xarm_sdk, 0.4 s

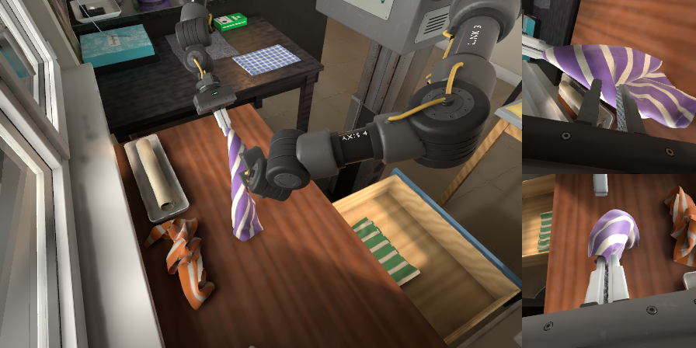R 546 -1 1054, 1 76 -65, 100 0 1, 2. L 553 146 1040, -17 -75 -64, -8 66 -75, 20. Camera 783 602 1606, -32 -57 -76, -86 51 -1
right.set_servo_cartesian([546.4, -0.6, 1053.6, 179.5, -49.3, 90.3])
right.set_gripper_position(15)
left.set_servo_cartesian([552.5, 145.7, 1040.3, -130.6, -10.0, 175.7])
left.set_gripper_position(155)

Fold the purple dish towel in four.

right.set_servo_cartesian([547.7, -3.5, 1069.0, 179.9, -47.2, 90.0])
right.set_gripper_position(0)
left.set_servo_cartesian([552.6, 159.1, 1040.9, -130.9, -10.1, 178.1])
left.set_gripper_position(274)
